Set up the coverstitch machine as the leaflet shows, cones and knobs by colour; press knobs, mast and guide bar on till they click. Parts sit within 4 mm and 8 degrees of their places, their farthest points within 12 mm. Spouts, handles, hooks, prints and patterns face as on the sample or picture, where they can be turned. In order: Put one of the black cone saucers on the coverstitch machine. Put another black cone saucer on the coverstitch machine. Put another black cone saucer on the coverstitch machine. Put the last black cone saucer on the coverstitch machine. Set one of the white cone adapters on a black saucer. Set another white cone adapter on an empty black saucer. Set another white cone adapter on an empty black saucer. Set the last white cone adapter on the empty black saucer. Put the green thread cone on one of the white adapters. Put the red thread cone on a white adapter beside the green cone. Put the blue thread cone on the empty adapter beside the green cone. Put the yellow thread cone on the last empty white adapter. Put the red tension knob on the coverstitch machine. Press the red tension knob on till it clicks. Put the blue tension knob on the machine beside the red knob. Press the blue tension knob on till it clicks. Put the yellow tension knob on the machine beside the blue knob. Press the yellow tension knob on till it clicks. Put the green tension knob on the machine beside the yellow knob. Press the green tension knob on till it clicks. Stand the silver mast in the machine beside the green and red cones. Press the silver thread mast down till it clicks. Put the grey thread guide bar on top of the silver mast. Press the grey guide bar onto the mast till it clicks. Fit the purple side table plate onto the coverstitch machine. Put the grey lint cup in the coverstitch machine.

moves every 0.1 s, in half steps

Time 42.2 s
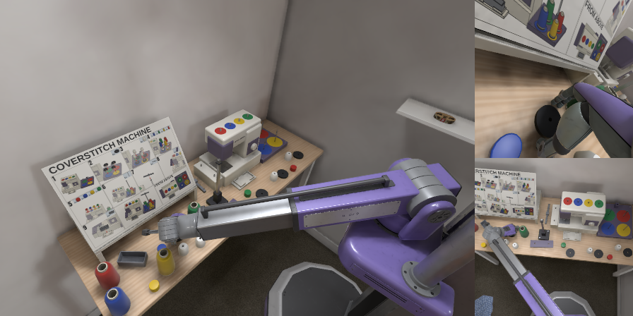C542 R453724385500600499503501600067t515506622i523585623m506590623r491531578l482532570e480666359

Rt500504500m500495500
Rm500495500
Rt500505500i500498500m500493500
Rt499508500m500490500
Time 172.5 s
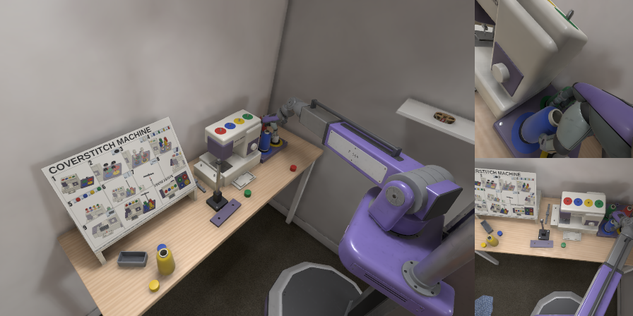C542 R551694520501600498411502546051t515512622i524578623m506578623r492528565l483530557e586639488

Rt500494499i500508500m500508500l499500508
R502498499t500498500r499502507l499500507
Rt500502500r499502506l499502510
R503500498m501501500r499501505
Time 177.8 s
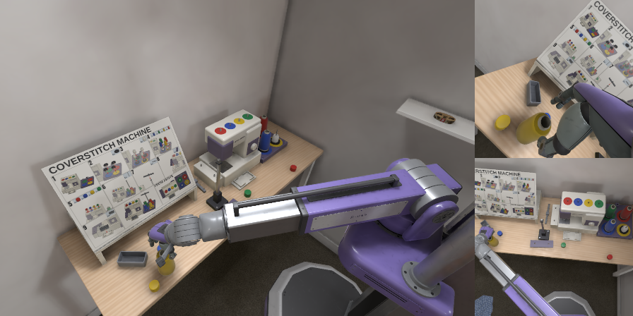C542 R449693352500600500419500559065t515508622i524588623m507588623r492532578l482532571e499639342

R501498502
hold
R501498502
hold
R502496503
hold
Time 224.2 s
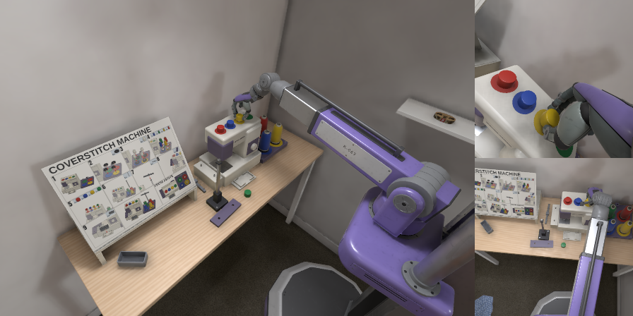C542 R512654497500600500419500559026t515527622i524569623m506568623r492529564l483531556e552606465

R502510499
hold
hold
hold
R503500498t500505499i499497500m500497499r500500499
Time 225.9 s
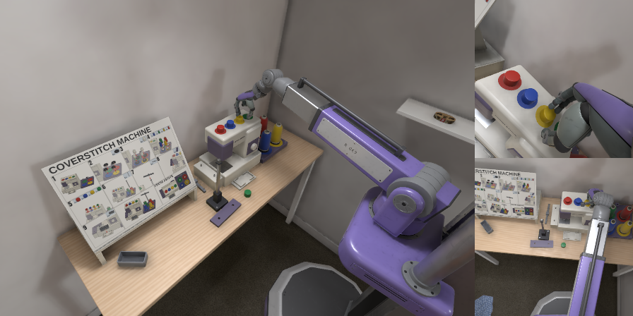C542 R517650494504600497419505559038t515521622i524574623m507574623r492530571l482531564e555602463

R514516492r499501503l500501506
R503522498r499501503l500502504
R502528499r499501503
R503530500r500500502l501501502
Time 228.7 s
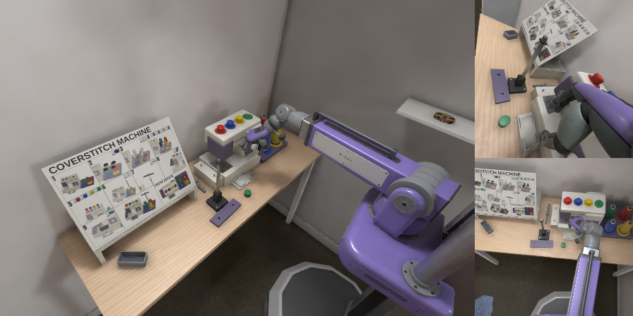C542 R527678457503600501400503501044t515518622i524577623m506577623r491531578l482532570e570626441

R499602447498464504500
R499602447498464504500
R500602449498466501500
R500604454498470501500
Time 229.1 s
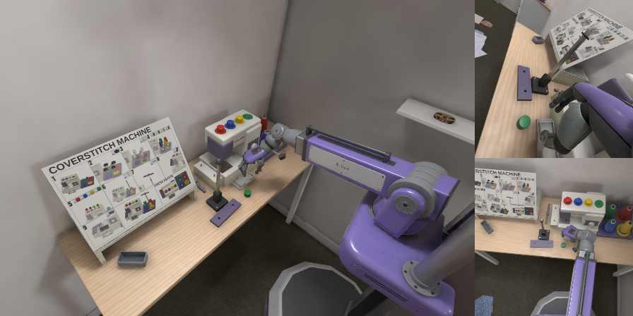C542 R527699447501600500403501477044t515518622i524577623m506577623r491531578l482532570e569642438

R500594464498476501500
R501576479498484501500
R501550489
hold
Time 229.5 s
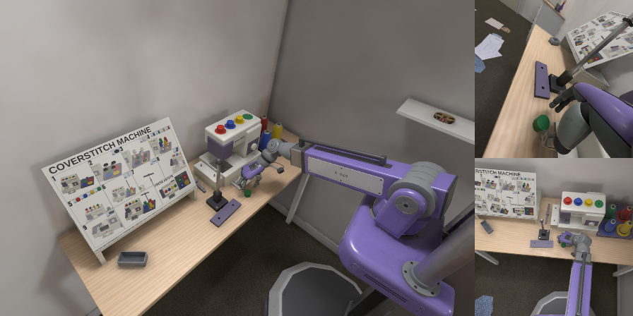C542 R527715442500600500406500465044t515518622i524577623m506577623r491531578l482532570e567656437

hold
R501498502
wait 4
R501498502
hold
hold
hold
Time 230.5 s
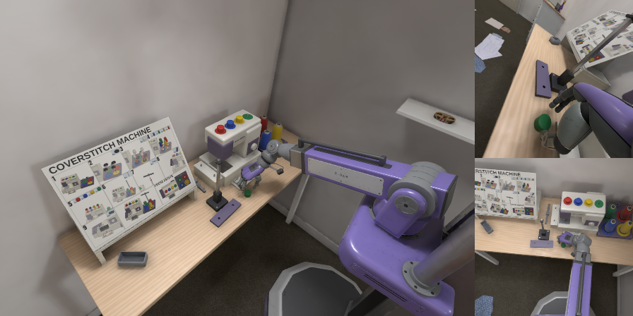C542 R527715442500600499406500466044t515518622i524577623m506577623r491531578l482532570e567656438

R500514500
R501528502501500502500
R501536502
R501532502t500502500i500498500m500498500
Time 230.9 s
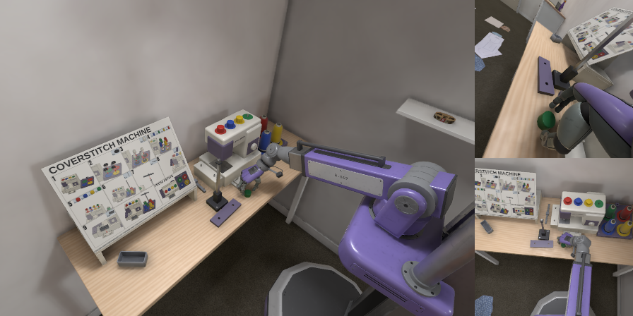C542 R527721442500600500406500466044t515518622i524577623m506577623r491531578l482532570e567660438

R500520500t500505500i500495500m500495500
R500510500t500509500i500492500m500492500
Rt500511500i500490500m500490500
Rt500510500i500489500m500489500
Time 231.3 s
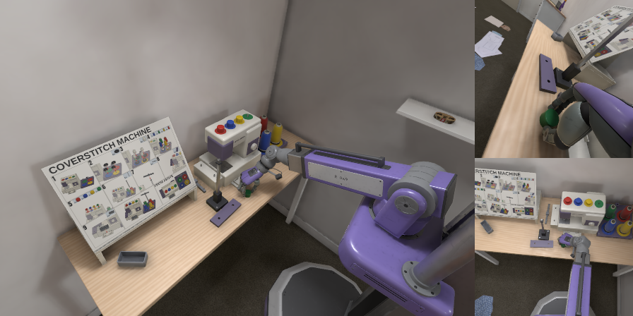C542 R526723442500600500406500466028t514526622i524569623m506568623r491531578l482532570e567663438

Rt501499500i500497500m500501500
Rt501504498i499500499m500500499r500499499l501500499
Rt502511496i499499499m500499498r500499496l501499497
R503488500t502512496i499497498m500496498l502499496
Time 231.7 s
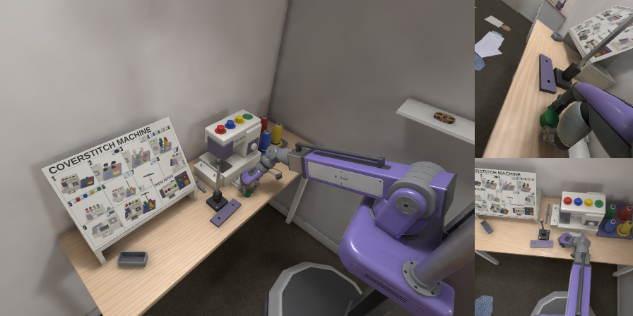C542 R527723442500600500406500466027t515527621i524570624m506569623r492531576l482531568e567663438

R503466500t501513497i499493498m500493498r500499496l502499496
R503436510500504500500t501511498i499490498m499492498r500499496l502500496
R506410523500508500500i499491499r500499496l501499496
R508396537500514500500r500499496l501499496
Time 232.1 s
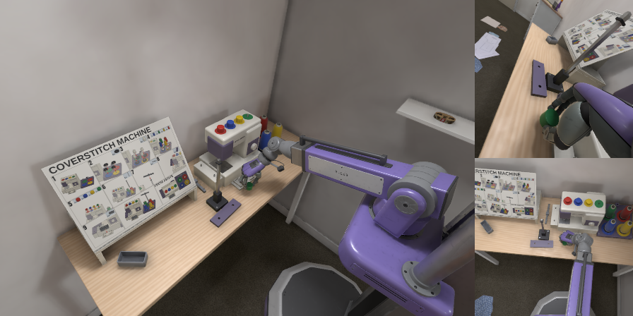C542 R527709445500600500405500469025t515527622i524568623m506566622r492530572l483530563e568654439

R510392548500518500500i499493499m500495499r500499496l501500496
R512394557500522500500t501513496r500499496l501500497
R513396561500522500500r500499496
R511396563500524500500r500499496l500500498
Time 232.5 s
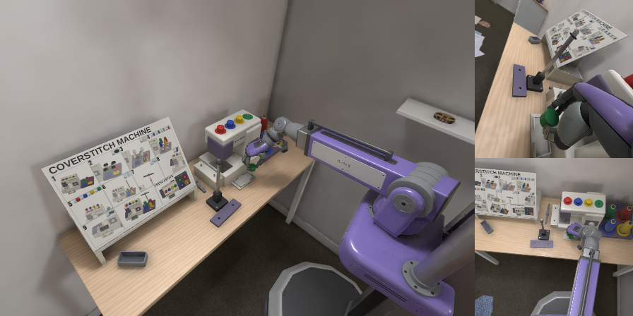C542 R529689456500600500402500482025t515527622i524568623m506567623r492528568l484530559e571637444

R511394563500524500500
R512394564500524500500
R512396564500522500500r500500497l500501499
R509400567500524500500
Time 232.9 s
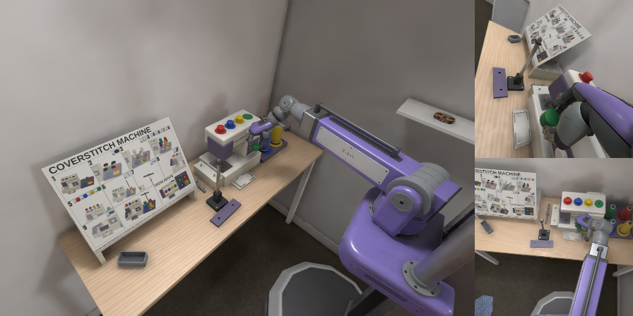C542 R531669468500600500400500498025t515527622i524568623m506567623r492528565l483530557e573621451

R504404573502524499500
R499410582501526502500
R490422591501526502500
R481434599500526500500
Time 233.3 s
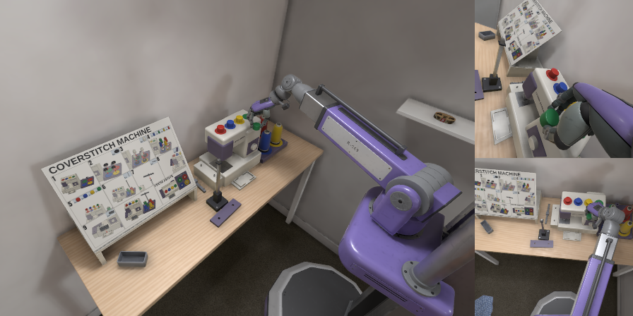C542 R530652484499600500401500515025t515527622i524568623m506567623r492528564l483531556e572607461

R472446603502524499500
R469460603500524500500
R470476597501522502500
R475498578501518502500
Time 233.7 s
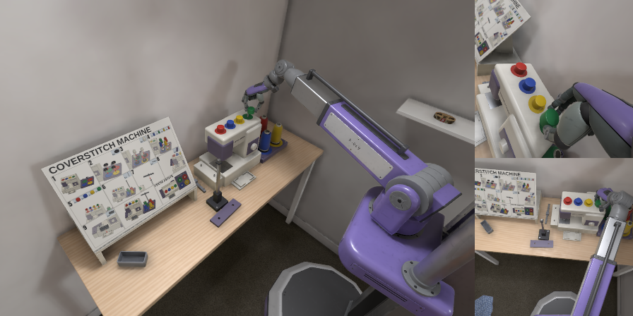C542 R524646504500600499405500530025t515527622i524568623m506567623r492528564l483531556e565599476

R484520551503512500500
R494526525
hold
Rt501511497r500501498l501500501
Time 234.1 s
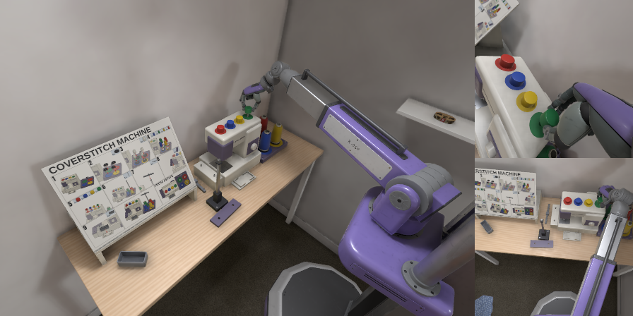C542 R522649509500600500406500534025t515527622i524568623m506567623r492528564l483531556e563602481

hold
hold
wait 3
R500498497
hold
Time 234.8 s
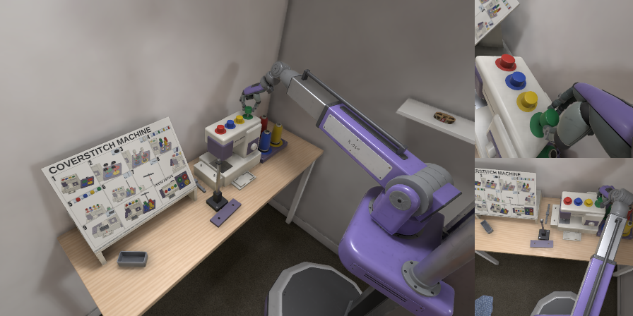C542 R522649509500600500406500534025t515527622i524568623m506567623r492529564l483531556e563602481

hold
hold
R504506499
R507514499
R506518501
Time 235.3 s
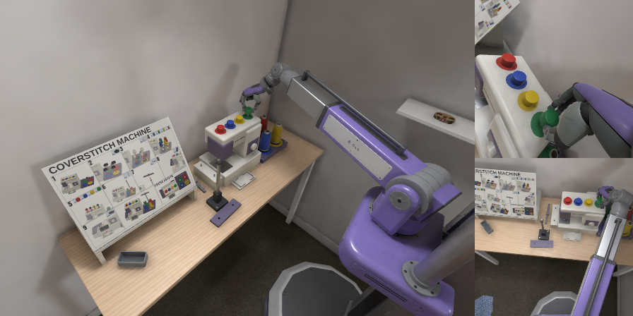C542 R523651508500600500406500534025t515527622i524568623m506567623r492529564l483531556e563604481

R503518500
R502518499
R502516499
R503510498
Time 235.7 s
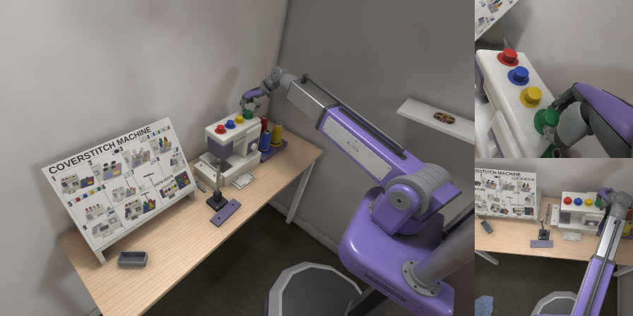C542 R523655509500600500406500534025t515527622i524568623m506567623r492529564l483531556e563607481

hold
hold
Rt500511497i498491498
hold
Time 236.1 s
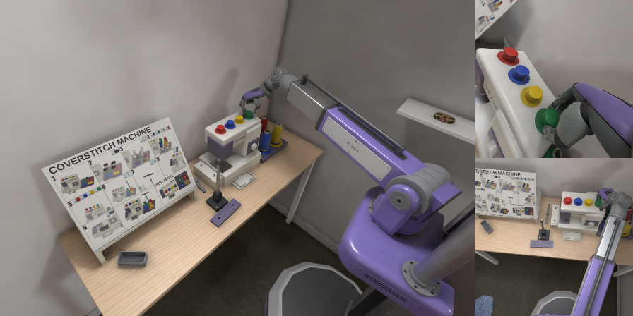C542 R523655509500600501406500534025t514527622i524568623m506567623r492529564l483531556e563607481

R503500500t500506498i499496499m500497499r500500499
R503502500t501500500i501500500m500499500r500500499l500500499
Rt501499500i501501500m500501500r499500500l500500499
Ri500501500r499500500l500500501
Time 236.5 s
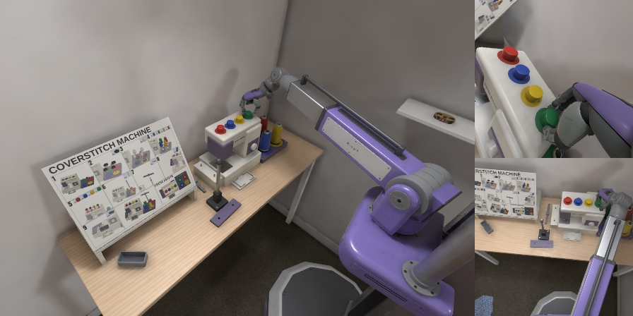C542 R523656509500600500406500534028t514526622i525570623m506568623r492529564l483531555e563608481

Rt500499500m500501500r500500501l500500501
Rt500499500i500501500m500501500r501500500
R502494499t500495500i500505500m500505500r501500500
R502488499t500495500i500506500m500506500r500500503l500499505
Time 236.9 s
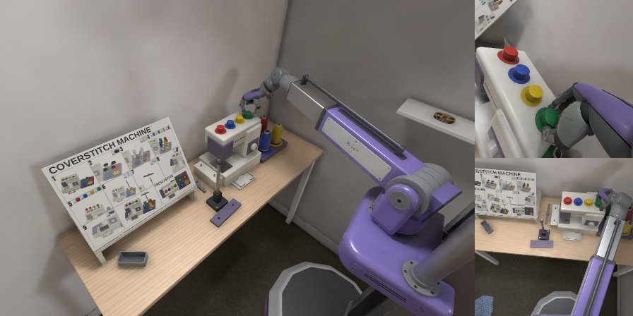C542 R523656509500600500406500534032t514524622i524572623m506570623r493529564l483531556e563608481

R505478496i499503500r499501509l500500509
R511468494498500497500l500500506
R523470490497500492500l500502508
R537482486496502488500r499501503
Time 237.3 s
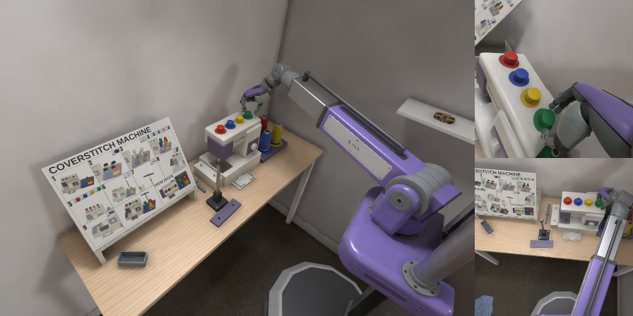C542 R525651508502600499406502534039t514521622i524575623m506575623r492529573l483531564e564603481

R537500486495502491500r499501503l500501506
R524512491498500494500t501500500r500501503
R508520497r500501502l500501502
R502526499l500501502
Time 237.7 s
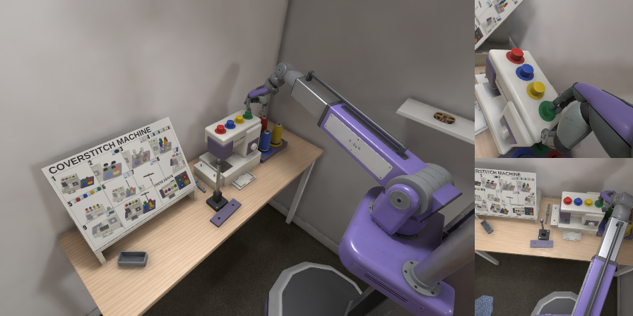C542 R530651506506600498406506534040t515520622i523575623m506575623r492531578l482532569e566603479

R502530499m501500500
R504532499498500497500
R503532500m501500501
Rm501499501
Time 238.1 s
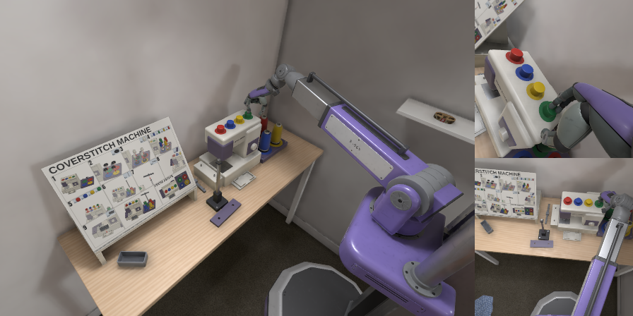C542 R530652506503600499406503534040t515520622i524575623m506575622r491531578l482532570e567604479

R502516499i500499500
R502492499
R502480499m501499502
R502480499
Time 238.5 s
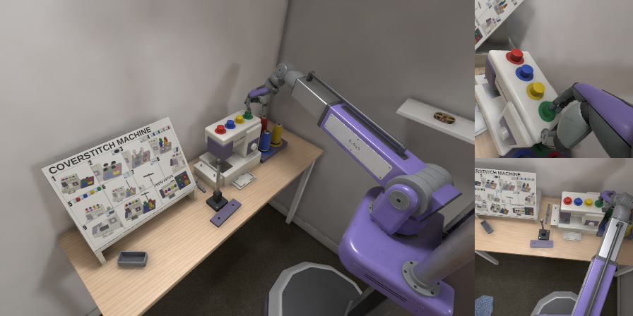C542 R530650506505600498406506534039t515520622i524575623m507575623r491531578l482532570e567602479

Rm500499500
Rm500500499
hold
hold
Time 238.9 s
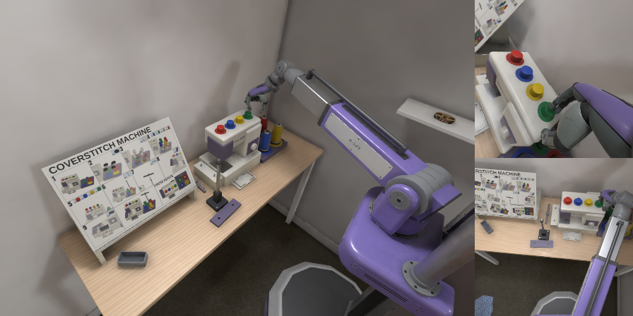C542 R530649506507600498406507534039t515520622i524575623m507574623r491531578l482532570e566600479

Rt500497501i500505500m499497499
Rt499488502i497514500m498487495
Rt500477501i495523497m498474482
Rt500474499i494523495m500471473
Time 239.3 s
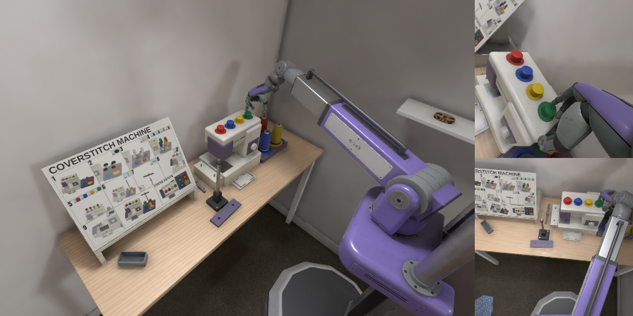C542 R530649506507600498406507534054t515504624i520592622m504555612r491531578l482532570e566600480

Rt501481498i495515495m502477475
Ri497507497
Rm500494492
Ri499501500m500497493
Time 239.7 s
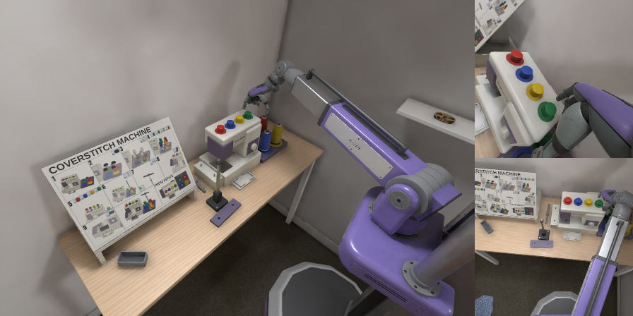C542 R530649506507600498406507534065t515491622i516603618m506537591r491531578l482532570e566600480

R502496499t499502500i499499501
R497482492t499506500i499496502
R491466479500504500500t500509500i500492502
R479464450501508502500t500511500i500491503
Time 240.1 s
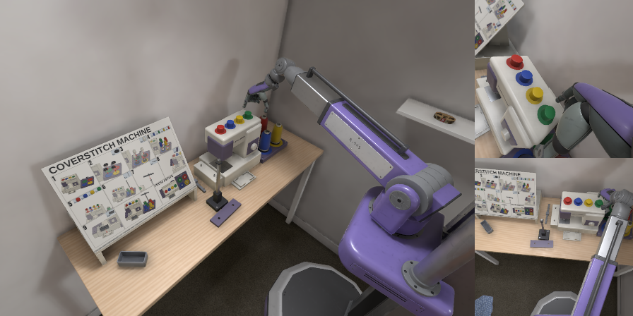C542 R528645503507600497407507536054t515498622i515597620m506536587r491531578l482532570e565598478

R465474423501514502500t500511500i500491502
R453488402501518502500t500511500i500493502
R448496391500518503500t500510500i500493501
R447502387501518504500t500508500i500491501
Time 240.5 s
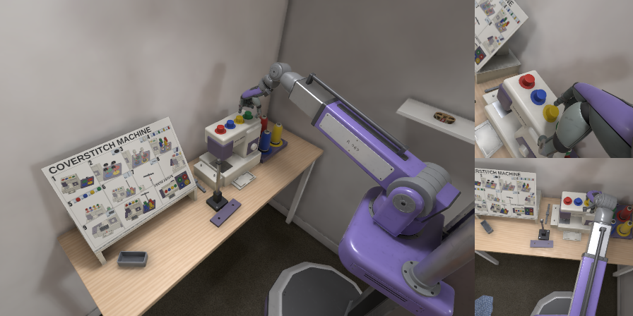C542 R519643484505600497411505546037t515511622i515588622m506536587r491531578l482532570e559596460

R448502388501520504500t500506500i500490501
R447502387502520503500t500504500i500490500
R448504388501520502500t500504500
R448506388501518502500t500504500i500495500
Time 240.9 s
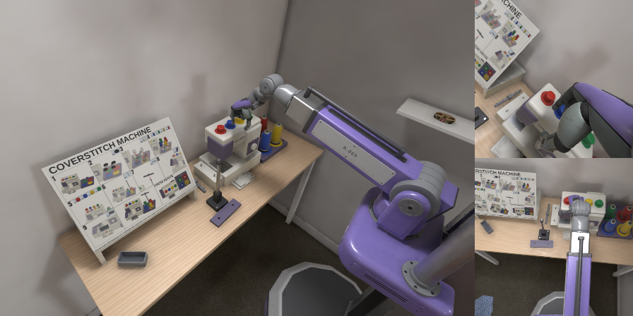C542 R508644462503600499419503558025t515517622i516577623m506536587r491531578l482532570e552597437

R448508388500518503500t500506500i499495500
R448508388501518504500t500507500
R448510388501520504500i500496500
R449514393501520502500t500499499i500496500
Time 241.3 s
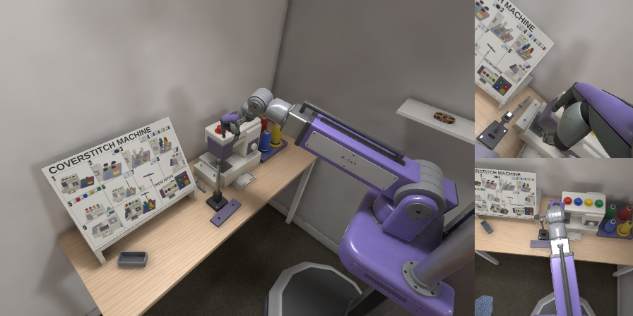C542 R498646441501600500427501568016t515523622i515572623m506536587r491531578l482532570e543600415

R452520400501518502500t500504498i501491499m500499497r500499497l501500498
R465532426501512502500t500501500i500499500m500500501r499500500l500500501
R480538455500506503500t500503500i500499500m501500500r500500499l500500501
R494528482498502501500t500498501i500504501m500501502r500500501
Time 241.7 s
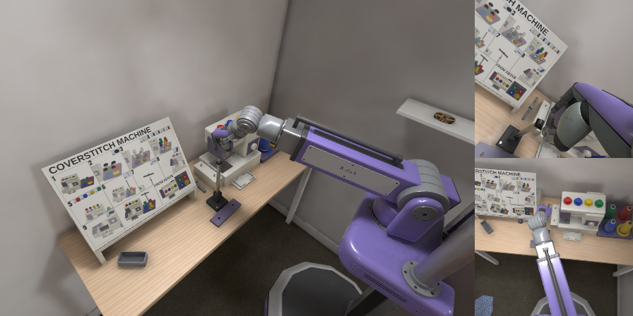C542 R491652427500600500432500573013t515525621i515569623m507536586r491531578l482532570e536605401

Rt500501500i499500500
R503500500t500499500i500502500
hold
Ri500502500
hold
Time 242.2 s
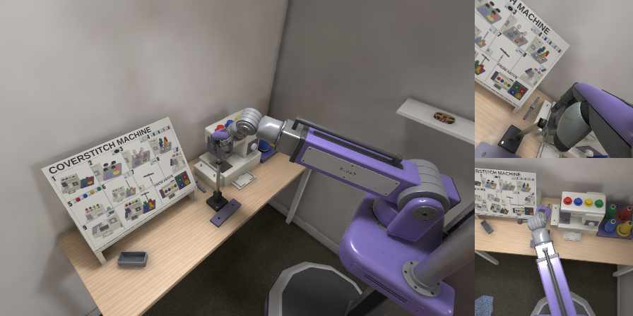C542 R491653427500600500432500573015t515524622i515571623m506537587r491531578l482532570e536606400

hold
R502498503
hold
R502498503
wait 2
R504516502
R504532502500502500500
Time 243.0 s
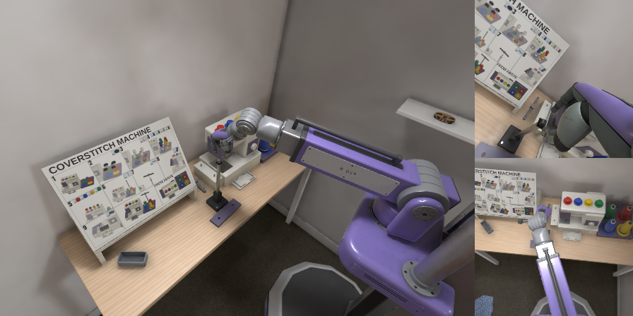C542 R491654427500600500432500573015t515524622i515571623m506537587r491531578l482532570e536607401

R504544502
R501542502
R501540502
R501532502t500501500i500499500
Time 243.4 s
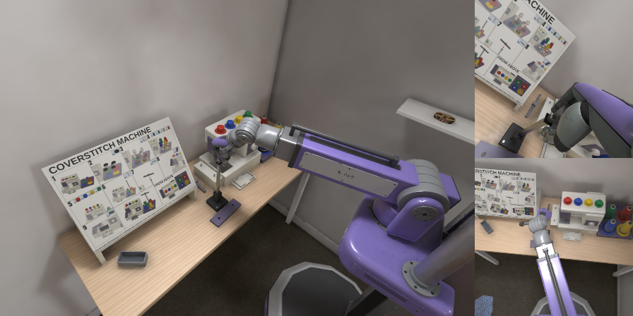C542 R491662428500600500433500574015t515524622i515571623m506537587r491531578l482532570e536614401

R503522500t500505500i500496500
R503510500t500508500i500493499
Rt500504501i500496500
R503500500t500503501i500497500
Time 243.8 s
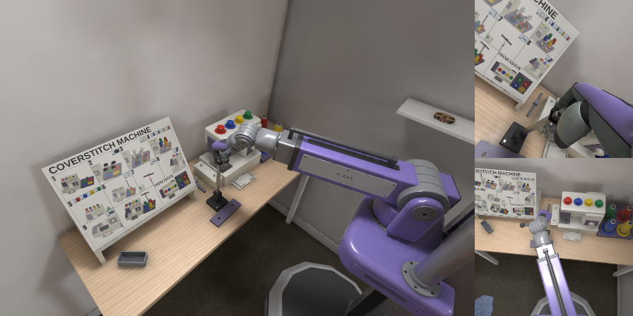C542 R491666428500600500433500574006t515530622i515565622m506537587r491531578l482532570e536616401

Rt500504500
Rt500505500i500497500
Rt500506499i501496499
Rt500505500i501495499
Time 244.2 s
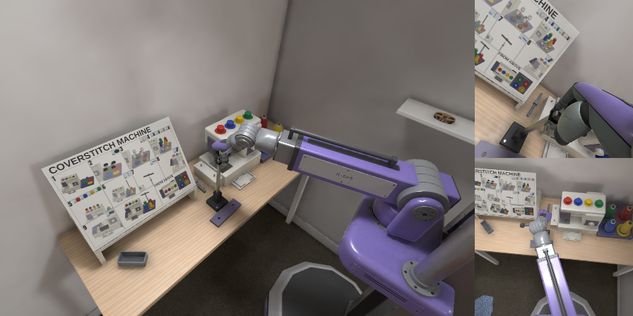C542 R491666428500600500433500574001t515534622i516563622m506537587r491531578l482532570e536616401

Rt500504500
Rt500499500i499507501
Rt501505497i500501500m500499498r500500498l501500499
Rt501511495i501493499m500498496r500499496l502499496
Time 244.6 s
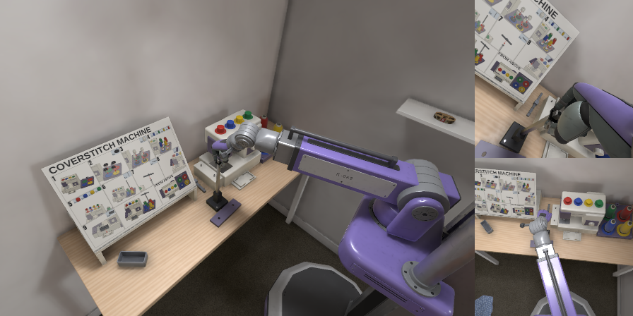C542 R491666428500600500433500574000t515536622i516565622m506537587r491531578l482532570e536616401

Rt502516494i502485497m500498496
Rt501513495m500498496r500499496l502499496
Rt502516494i502485496m500498496r500499496l502499496
Rt502518493i502487496m501498496r500499496l501499496
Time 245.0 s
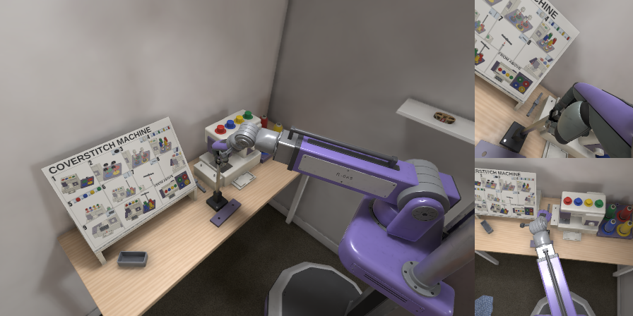C542 R491666428500600500433500574000t515538621i516560622m506534582r492530574l483531565e536616401

Rm501499496r500499496l501499496
Rt502517494m501499496r500499496l501500497
R501490502m500499496r500499496l501500497
R501474502m500499496r500499496
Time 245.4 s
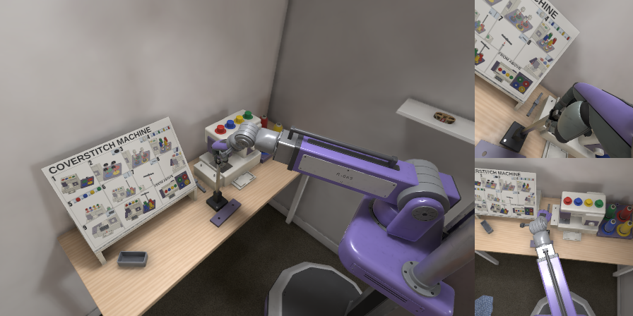C542 R491665428501600500433501574000t515539621i516561622m507533578r492529570l484530560e536616401

R503460500t502516493m500499496r500499496l500500498
R503454500m500499496r500500496l500501499
R503454500m500499496l500501499
R501454502
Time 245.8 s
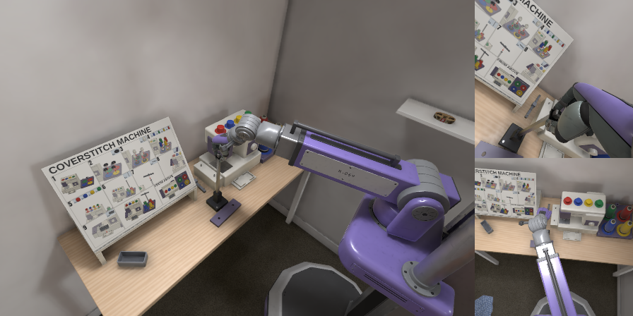C542 R491658427500600500433500574000t515539621i516561622m507532573r492528566l483530557e536610401

R501452502m500500497r500500497
R501446502
R509440508
R522430521
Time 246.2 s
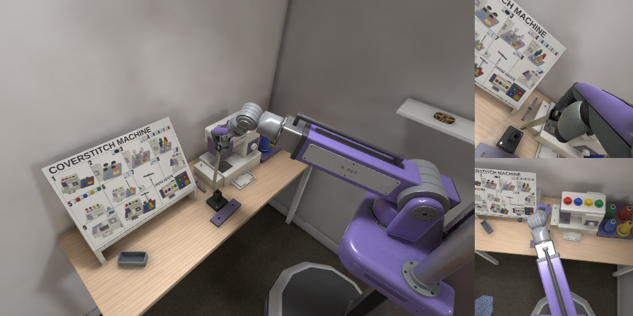C542 R492648428500600500433500574000t515540621i516561622m507532571r492528565l483531557e536602401

R538424542
R553424558
R562426569
R564428572
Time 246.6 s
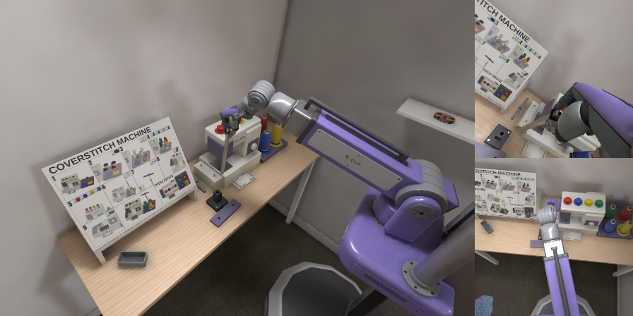C542 R500633438500600500433500574000t515540621i516561622m507532571r492528565l483531557e543590409

R565430576
R566432578
R566432578
R566434575
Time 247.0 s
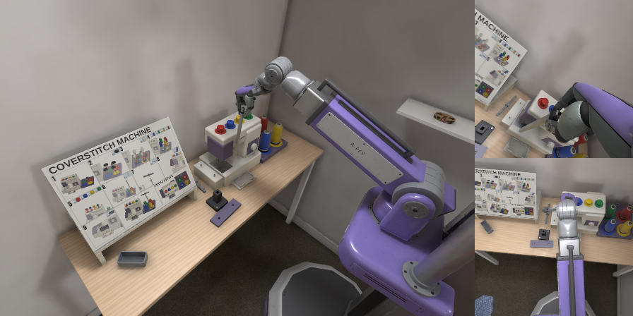C542 R512620452500600500433500574000t515540621i516561622m507532571r492528565l483531557e553579421

R566434578
R566436581
R561438581t504516493r500501498
R560440586502502499500
